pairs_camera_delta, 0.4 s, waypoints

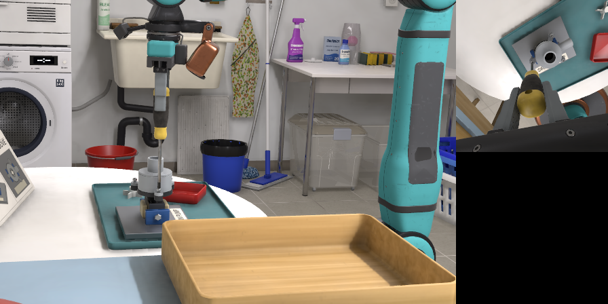R -128 -94 1460, -5 98 22, 3 -21 98, 31. Camera 1217, 5 -97 -22

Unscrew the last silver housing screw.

position x=+7 y=-7 z=-2 rotation rx=-0.7 ry=+10.5 rz=-0.1 grip=-8
